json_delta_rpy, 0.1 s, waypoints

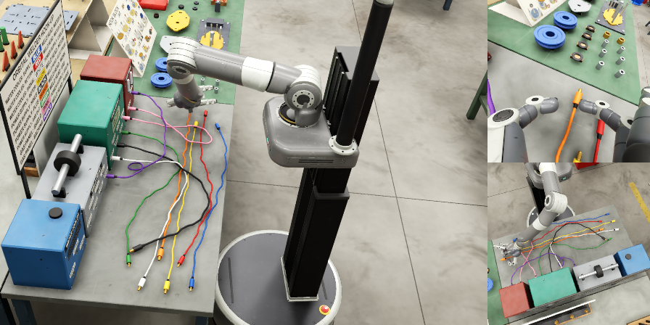R 425 -518 63, 5 -74 -67, -97 -20 15, 32, tips 0 -29 158, 30 125 157, 0 27 160, -30 125 157. Base. Camera 465 1417 1490, -13 -73 -67, -99 8 9

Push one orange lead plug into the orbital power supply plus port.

{"arm": {"position": {"x": -19.8, "y": 3.1, "z": -20.1}, "rotation": {"roll": 5.5, "pitch": 0.8, "yaw": -9.1}, "thumb": {"thumb_x": 0.0, "thumb_y": 0.1, "thumb_z": 0.0}, "index": {"index_x": 0.0, "index_y": 0.3, "index_z": 0.2}, "middle": {"middle_x": 0.0, "middle_y": -0.2, "middle_z": -0.1}, "ring": {"ring_x": 0.0, "ring_y": -0.4, "ring_z": 0.0}}, "base": {"forward": 0.3, "left": 0.0, "turn_left": 0.1}}
